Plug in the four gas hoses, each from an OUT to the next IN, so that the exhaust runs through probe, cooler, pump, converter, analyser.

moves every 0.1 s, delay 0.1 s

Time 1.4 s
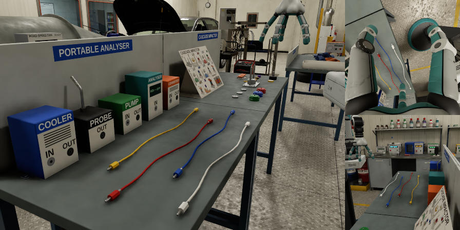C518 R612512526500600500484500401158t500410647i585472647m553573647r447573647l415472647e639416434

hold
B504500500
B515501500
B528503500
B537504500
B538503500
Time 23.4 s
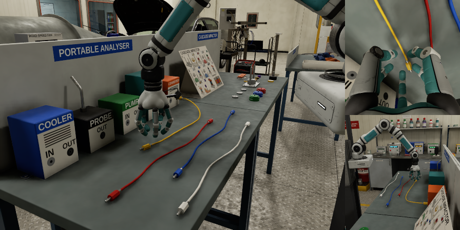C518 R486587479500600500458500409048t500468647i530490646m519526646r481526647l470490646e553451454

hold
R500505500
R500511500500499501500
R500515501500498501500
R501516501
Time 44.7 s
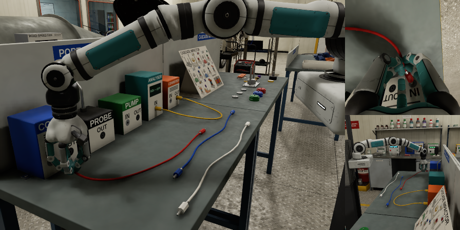C518 R434590416499600501403498524007t500489644i513495645m506510644r492506643l495497641e532493423

R497501503
R498500503
R499499503
R498497503
R498497503
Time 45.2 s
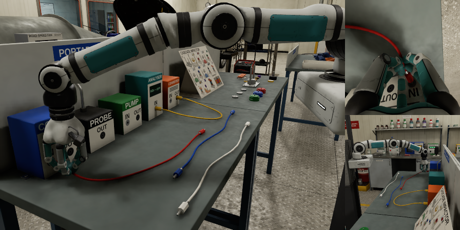C518 R432591417499600501403498524006t500489644i513494645m507510644r492506643l495497641e531499424

R498496503
R498495503
hold
hold
hold
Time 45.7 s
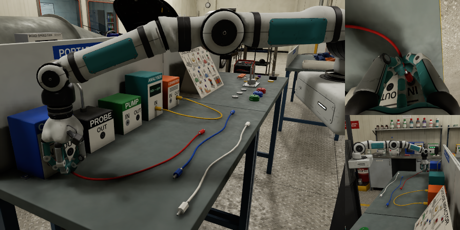C518 R432590417499600501403499524006t500488644i513494645m507510644r492506643l495497641e531502424

R497497505502501504500
R494497506504501508500
R494496505505500509500
R493496506505500509500m480472470
R491496506505500510500
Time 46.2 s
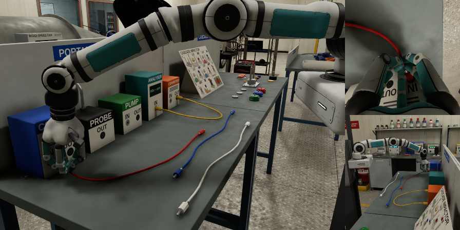C518 R430590419489599508404487524006t500488644i513493645m507509644r492504643l495496641e532492423

R489497507505500510500t500525481i464514467l526512474
R487496507504500507500
R487495508
R489495508r521479473
R490495507l525515475
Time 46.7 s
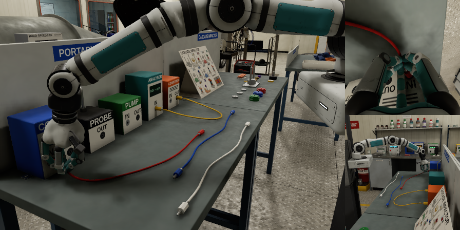C518 R428590420482597513405479523005t500486645i513491646m508506643r493502641l496494641e533489422

R495496504m479476472
R499496502
R503497500
R506497499
R505496499
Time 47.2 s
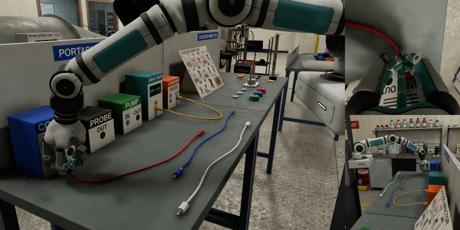C518 R429590419480597513405478523005t500487645i513492646m507507643r493503642l496495641e533486421

Rm480474471
R502497501r521477472
Rl526512474
Rt500525481i465513468m480474471l525512475
R501497502t500516488i475510479m486482482r514486483l515509486
Rt500496498i498503495m500502497r501505498l493501500
R502498502t500482502i515497501m511516503r490519504l476495506
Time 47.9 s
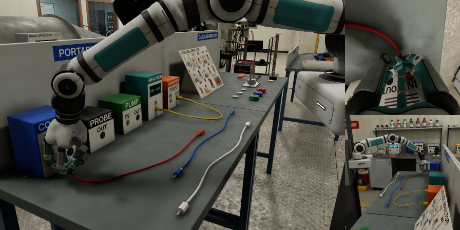C518 R430590419480597513405478523005t500488644i513494645m507508644r492505643l496496641e534484421

Rt500479503i518495502m512518503r488522504l472493507
R502499501t500479504i519494502m511519503r489521504
R503500500t500486502i509497502m505508502r495509502l490497502
R503499500t500494501i502499501m501502501r499502501
R504498501t500499500r501498500
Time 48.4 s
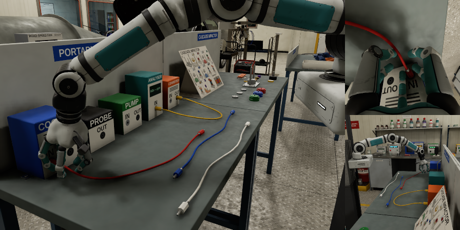C518 R430590419480597513405477523053t500464647i532490646m520527646r480528647l469490647e534483421

R504496501t500502500
R504493501t500504500
R507486499t500504500
R511479499500501500500t500504500
R516478501499507499500
